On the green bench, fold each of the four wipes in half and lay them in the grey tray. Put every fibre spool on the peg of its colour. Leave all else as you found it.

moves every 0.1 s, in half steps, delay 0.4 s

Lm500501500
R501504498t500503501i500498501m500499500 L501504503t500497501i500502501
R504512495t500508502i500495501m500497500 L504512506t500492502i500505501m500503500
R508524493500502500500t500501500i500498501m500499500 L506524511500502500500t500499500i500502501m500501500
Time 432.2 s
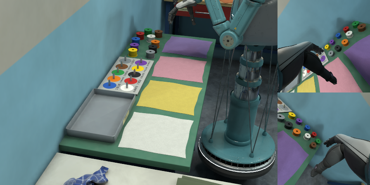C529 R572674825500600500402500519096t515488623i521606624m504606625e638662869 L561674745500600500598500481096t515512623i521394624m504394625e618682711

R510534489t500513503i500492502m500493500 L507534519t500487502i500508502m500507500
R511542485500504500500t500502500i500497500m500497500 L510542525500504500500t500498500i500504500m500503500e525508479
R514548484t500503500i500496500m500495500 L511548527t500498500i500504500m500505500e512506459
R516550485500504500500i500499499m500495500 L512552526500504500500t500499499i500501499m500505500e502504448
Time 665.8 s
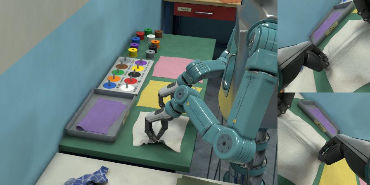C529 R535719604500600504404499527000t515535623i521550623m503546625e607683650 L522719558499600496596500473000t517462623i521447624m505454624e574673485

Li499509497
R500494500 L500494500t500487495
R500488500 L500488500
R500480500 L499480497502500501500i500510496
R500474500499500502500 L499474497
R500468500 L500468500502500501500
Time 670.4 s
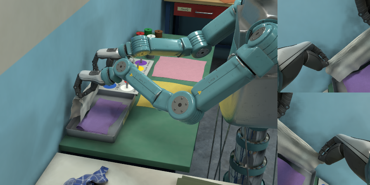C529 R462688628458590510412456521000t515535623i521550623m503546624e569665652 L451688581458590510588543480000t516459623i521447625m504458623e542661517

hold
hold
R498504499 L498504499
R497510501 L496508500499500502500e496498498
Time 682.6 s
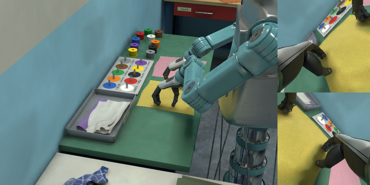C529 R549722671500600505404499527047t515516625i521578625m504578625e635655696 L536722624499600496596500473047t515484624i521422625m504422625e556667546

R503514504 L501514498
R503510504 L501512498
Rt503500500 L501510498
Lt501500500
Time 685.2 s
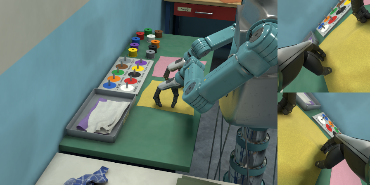C529 R548723670500600504404499527040t514514624i521569626m504568625e634655695 L536723625498600497596501473041t514483625i522422625m504432626e557668546

Rt502521497i499487497m500494499 L502508496498500499500i500510499m500503500
Rm500496499 Lt500497500i500509499m500504500
Rt503518497i500495499m500496500 Lt499508504i500495501m500500502
Rt502516497i500496499m500496500 Lt499507504m500501502
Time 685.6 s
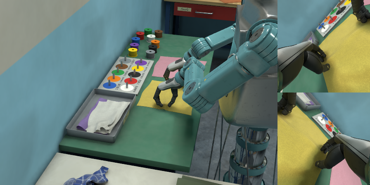C529 R548723670500600504404499527039t514514624i521568626m504568625e635655695 L536723625498600497596501473020t516467622i521426624m504438623e557668546

Rt502515497i500496499m500496500 Lt499504503i500495501m500502502
Rt502513497i500496499m500496499 Lt499500501m500504500
R499502502500500500500t502512497i500496499m500496499 L499502502500500500500t499498501m500505500
Lm500501500
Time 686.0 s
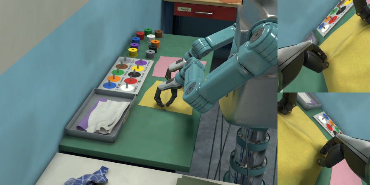C529 R550723670501600504404500527020t514524623i520555623m504561623e635655695 L536723624497600497596502473012t516463622i521431624m504441624e557668546

Rt501509498i500496499m500497500 Lt500496500m500499500
Ri500494499m500497500 Lt501495500
Rt501508499m500496500 Lt501495500
Rt501509498i500493498m500496499 L496504498t501504499i500513500m500496500
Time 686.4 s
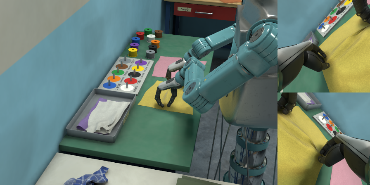C529 R549723670501600504404500527005t515534622i520552622m504557623e635655695 L536723625498600497596501473015t515465624i521427625m504443625e557668546

Rt501510497i499492498m500495499 L496506498t501506499
Rt501511497 Lt501506499
R503506499i499491497 L501508498t500503500i500507499
Rt502513496i500491497m501495498 Li500505499m500501500
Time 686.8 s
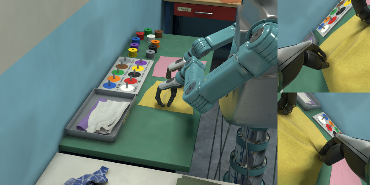C529 R549723670501600504404500527002t515536622i521551623m504554624e635655696 L536723625498600497596501473014t514463625i521426625m504442625e557668546

Lt500496500i500503499m500505500
Ri499490496m501494498
Lt500495500m500505500
Rt501514495 Lt500495500i500502500m500506500
Rt502515495 Lt500495500m500506500
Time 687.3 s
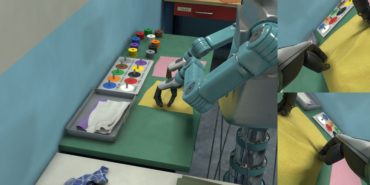C529 R549723670501600504404499527002t515535623i521550624m504553624e635655696 L535723625497600498596502473017t515469624i521435626m504439625e557668546

Lt500494500m500501499
Lt500494500
Lt500493499
Lt501492499
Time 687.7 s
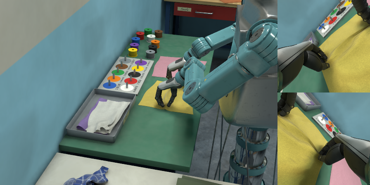C529 R549723670500600504404499527001t515534623i520550624m505552625e635655696 L536723625497600497596502473011t515466625i521436626m504444626e557668546

Lt501492499
hold
Li500504499
Lt501489496i500508498m500503499
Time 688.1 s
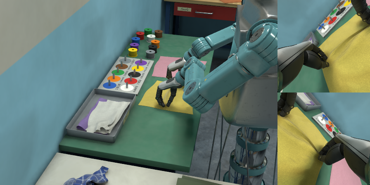C529 R549723670500600504404499527001t515535623i520550624m505552625e635655696 L536723625498600497596502473007t514462625i521436626m504445625e557668546

Lt502483493i499512496m501505498
Lt503480491i499511496m501506497
Lt502483493
hold
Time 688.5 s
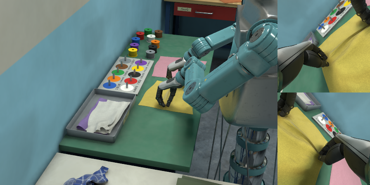C529 R549723670500600504404499527001t515535623i520550624m505552625e635655696 L536723625498600497596501473005t514460626i521436626m504445625e557668546

Lm500503499
hold
hold
hold
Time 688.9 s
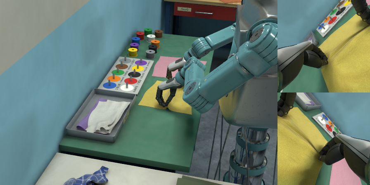C529 R549723670500600504404499527001t515535623i520550624m505552625e635655696 L536723625498600497596502473000t515454623i521442624m505448624e557668546

Lt502490495
hold
hold
hold
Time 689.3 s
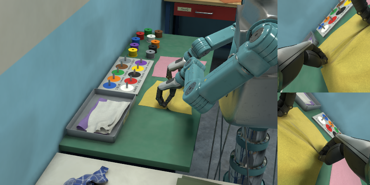C529 R549723670500600504404499527001t515535623i520550624m505552625e635655696 L536723625498600497596502473000t515450622i521443624m504449624e557668546

hold
L498500499
L498498499
L496496498
L498492499
L500488500
L500486500
L500486500
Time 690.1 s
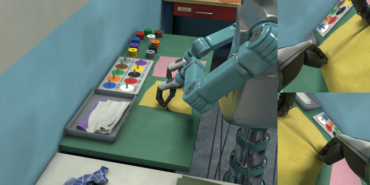C529 R549723670500600504404499527001t515535623i520550624m505552624e635655696 L536723625498600497596502473000t515450622i521442624m504449624e557668546

L499486502
L499488502
hold
hold
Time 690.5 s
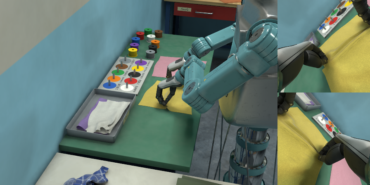C529 R549723670500600504404499527001t515535623i520550624m505552624e635655696 L536721624498600497596502473000t515450622i521442624m504449624e556667546

R500500500500500500500 L500500500
hold
Li500507498
Lt501491495i500506498
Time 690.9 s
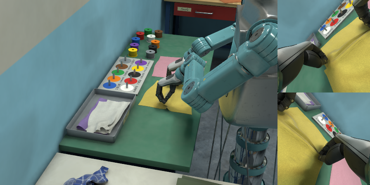C529 R549723670500600504404499527001t515535623i520550624m505552624e635655696 L536719625498600497596502473000t515450622i521442624m504449624e556667546

Lm500501499
Lt501492496
Lt500497498i500503499m499498500
L501500498t500505500i500501500m499497501
L504502497501500498500t499518502i500494501m499490502
L504506497t499519503i500493502m499493502
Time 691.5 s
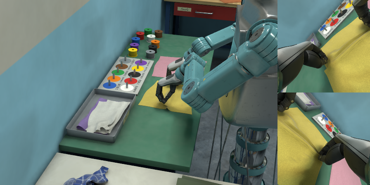C529 R548722670500600504404499527001t515535623i520550625m505551624e635655696 L536719625498600497596502473000t515450621i521442624m504448623e556667546

L503508499t499515502m500492501
L503508499t500506501i500498501m501497501
L501508498t500507500i500496500m501493500
L500508500t501511500i500491499m500489500
L500508500t501514500i500487499m500485499
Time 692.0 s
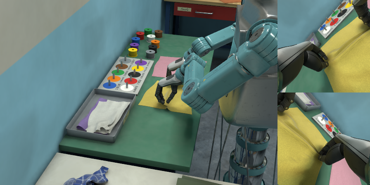C529 R548722670500600504404499527001t515535623i520550625m505551624e635655696 L536719624498600497596501473010t514464623i522437625m503441625e556667545

L500506500m500489500
L500504500
L500502500
Li499500500
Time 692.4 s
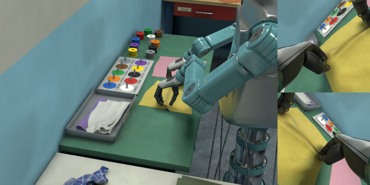C529 R548722670500600504404499527001t515535623i520550625m505551624e635655696 L536721624498600497596501473028t514475624i522431626m504432626e557668545

hold
hold
L499504502503500499500
L498512504504500500500
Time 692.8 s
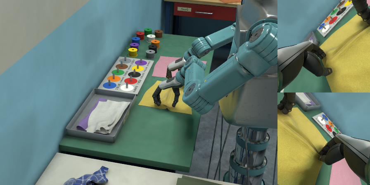C529 R548722670500600504404499527001t515535623i520550625m505551624e635655696 L537722624498600497596501473048t515485624i521422625m504422626e557668545

L499516502
L500516500
L500516500t500499501
L501514498
L501510498t501498501m501499500
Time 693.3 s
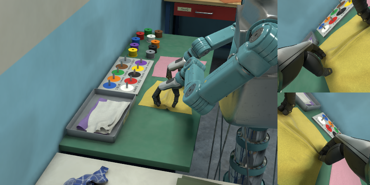C529 R548722670500600504404499527001t515535623i520550625m505551624e635655696 L536723624498600499596501473048t515485624i521422625m504422625e557668545

hold
L501508498
Lt502498500
hold
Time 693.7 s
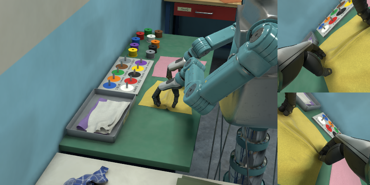C529 R549722670500600504404499527001t515535623i520550625m505551624e635655696 L536723625499600499596501473048t514485624i521422625m503422625e558669545

hold
L499508497500500500500
L499508497501500498500t503498500m501500501
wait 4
Lt501496500i500503500m499503500
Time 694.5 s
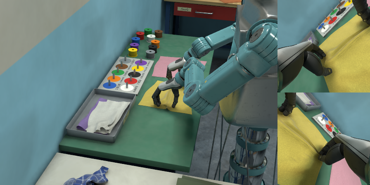C529 R549722670500600504404499527001t515535623i520550625m505551624e635655696 L536723625500600500596500473048t515485624i521422625m504422625e557669544

Lt500495500i500505500m499505500
L500510500
L501510498t500499500i500505500m500505500
Li500505500m501500500
Li500505500
L504510497498500499500t501499500i500505500
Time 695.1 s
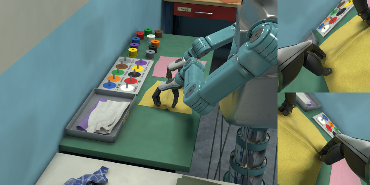C529 R549722670500600504404499527001t515535623i520550625m505551624e635655696 L536723625499600500596501473046t515485625i521424625m504423625e557669544

Li500505500
Li500506500
Lt501495500i500503499m500501500
Lt501488499i500508498m500504500
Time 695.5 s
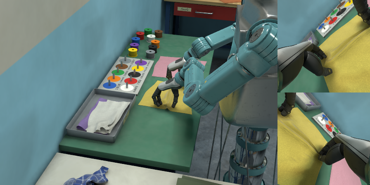C529 R549722670500600504404499527001t515535623i520550625m505551624e635655696 L536723625499600500596501473044t515486625i521430625m504423625e557669544

Lt501481497i500512497m500506499
Lt502480496i500511497m500507498
Lt501484497i500508498m500508499
Lt501491498i500505499m500508499
Li500504499m500508499
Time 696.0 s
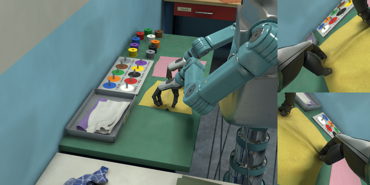C529 R549722670500600504404499527001t515535623i520550625m505551624e635655696 L536723625499600500596501473040t515484625i521433625m505424625e557669544

L504508497t500496499i500503499m500508499
Lt500496499i500503499m500507499
Li500504500m500507500
hold
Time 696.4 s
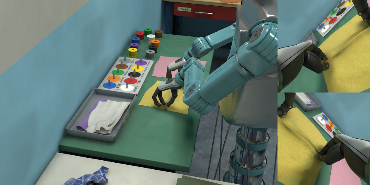C529 R548722670500600504404499527001t515535623i520550625m505551624e634655696 L536723625499600500596501473012t516464621i521446622m505427624e557669545

Lt500495499i499505499m500506499
Lt500494499i499505499m500507499
Lt500493498i500506498
Lm500506499
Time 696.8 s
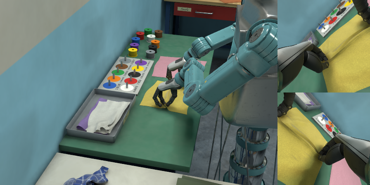C529 R549722670500600504404499527001t515535623i520550625m505551624e634655696 L536723625498600500596501473007t516462621i521448623m505433624e557669545

L504508497t501492497i500507497
Li499507498
Lm500503500
Lt500491498i499508498m500503500
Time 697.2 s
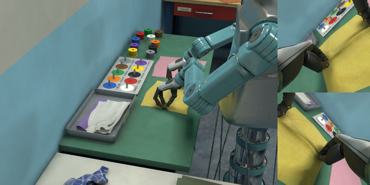C529 R549722670500600504404499527001t515535623i520550625m505551624e635655696 L536724625499600500596501473005t516462622i521448623m505437624e557669545

Lt501490497i499508497
Lt501489497i499509497m500504499
Lt501488496
L504510497m500504499
Li500510496
Rt502516495i500488496m500495498 Lt501486495i500511496m500504499
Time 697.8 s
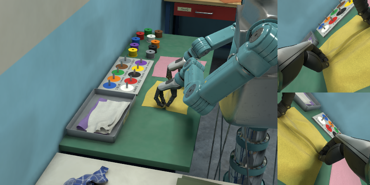C529 R549722670500600504404499527001t515535623i520550625m505551624e635655696 L536723625499600500596501473002t516463623i520449624m504441624e557669544

Rt502518494i500487495m500494498 L504508497t501484494i499512495m500504499
Rm500494497 L505506498m500504499
Rt502520493i500487494m500493497 Lt501483494i498512495
L505504498
L504502497t502483494i498513495m500504499
R500502500t502521493 L503502499t502482493i498514494
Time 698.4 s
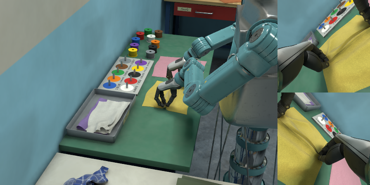C529 R548722670500600504404499527001t515534624i520549625m505551625e634655696 L536723625499600500596501473001t516463623i521450625m504444624e557669544

L501500498i499515494m500504499
R501500498 L501498498
R501498498i497486494m500492496 L500494500t503481493
R500494500 L500492500i498515493m500503498
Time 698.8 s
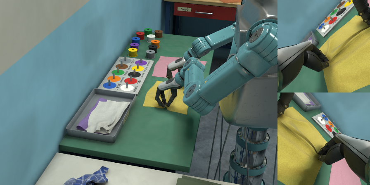C529 R548722670500600504404499527001t516534624i522549625m505551625e634655696 L536723625499600500596501473000t514462623i519450625m504445624e557669544

R500490500t501521492 L500488500
R500488500t501523491m501492496 L500486500m500503499
R500486500t502523492 L500486500t502481493m500504499
R499486502i494490495 L500486500t501481493
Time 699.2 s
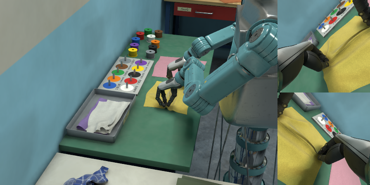C529 R549722670501600504404499527000t517534624i525548625m504551625e634655696 L536722624500600499596500473000t515462623i521450626m504447624e557669544

R499488502 L498488499
R499490502m499492497 L498492499t501481493m501504498
Ri494489495 L498496499
Rt503523492
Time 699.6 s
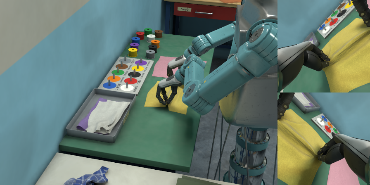C529 R549719670501600504404499527000t514535624i525546624m505549625e634654697 L536720624500600499596500473000t516461623i526451625m504447624e557668544

Ri495487494
Ri498485493m502492496 Lt501481492
Li493515493m500505498
Rt504524491
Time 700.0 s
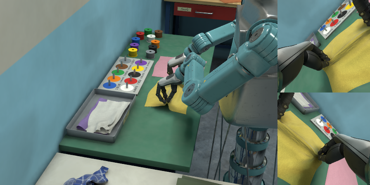C529 R548717670500600504404499527000t513535624i522547625m503548625e634653697 L536718624500600499596500473000t516460624i526451625m505447624e556668544

Ri497487494
Li496517492
hold
hold
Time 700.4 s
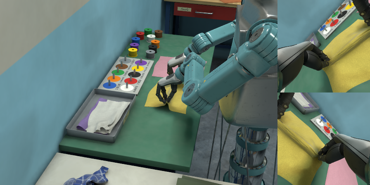C529 R548717670500600504404499527000t514535625i523546624m504549625e634653697 L536718625500600499596500473000t515460623i524450626m504447624e556668544

Li495516493
hold
R502498501 L500498500t502483493i496514494m500503498
R502492501 L501492498499500502500t502495498i498501499m500495500
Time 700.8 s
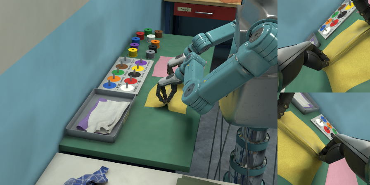C529 R548717670500600504404499527000t513535625i519547624m504548625e634653697 L536718625500600499596500473000t516460624i525450625m504447624e556668544

R500486500 L500484500t500499500i497497500m500496501
R498480499 L500478500t499507500i495491499m500492501e486488502
R497474501501498503500 L497474501502498501500t502501501i499491500m500500501e481484502
R495468502i500489495 L497468501i499492499e480484504
R494464499 L495462502t500495500i500503501m500505500e480482506
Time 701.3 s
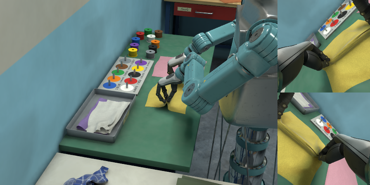C529 R549717670500600504404499527000t514537624i519544623m504548625e634652698 L536717624499600499596501473000t516461624i526452625m504446624e556668544

R491456500 L492456503499500502500t500494500i500504501m500506500e475476506
R488452501 L488452503t500494500i500506500m500505500e470468508
R484452501 L484450501t500497499i500505498m500501499e464462505
R478452499 L480452500t501490496i499510497m500503498e463458504
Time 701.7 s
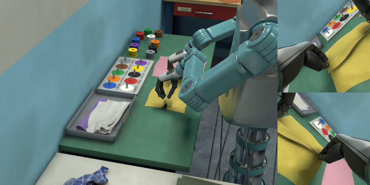C529 R548711670499600505403498526000t514537624i520544623m504548625e634650700 L536712625498600500597502474006t515464625i521443625m504443626e553665545

R475452497 L477454498t502482492i499514494m500506497e462456502
R471456495501500503500 L474456494500500500500t501488496i499510497m500504499e461456497
R471460491 L471460491501500503500t501497499i499503498m500500501e467462491
R471466482501500503500 L471466482t501499499i499502499e475474484
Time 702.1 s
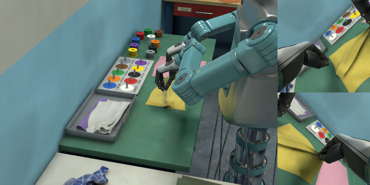C529 R546702670499600504403498526000t514537624i521543623m504548625e631646702 L533702625497600500597503474000t515459625i521448626m504448625e547659546

R473472474501498503500 L473472474501500503500e477480474
R472480465501498503500 L474478466501498503500i500503499e473476468
R475486459500500504500 L475484459500498504500e472474460
R475488455500500504500 L477488454500500504500e477484456
